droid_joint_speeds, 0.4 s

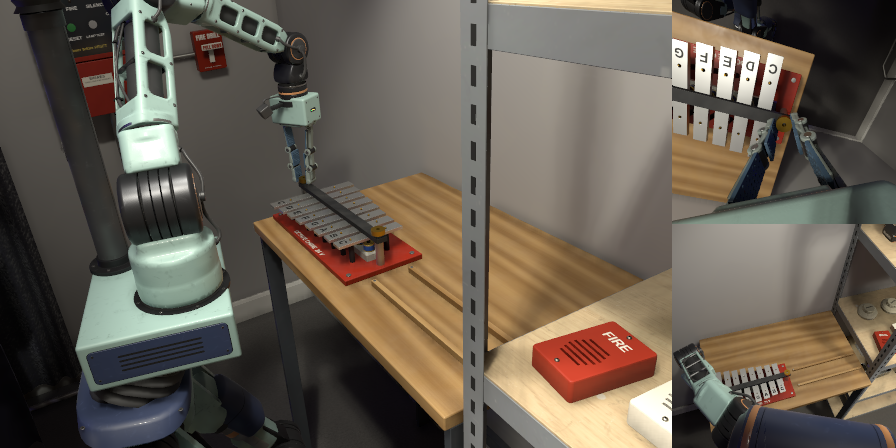R joints -90 37 -48 97 31 60 170, 314 420 98, 0 0 -100, -68 74 1, 25. Torso joints 336. Base. Camera 109 -840 577, 19 88 -44, 96 -25 -10

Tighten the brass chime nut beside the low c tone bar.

[-0.27, 0.26, -0.49, -0.01, 0.40, 0.20, 0.08, 0.88, 0.002, 0.000, 0.000, 0.000]
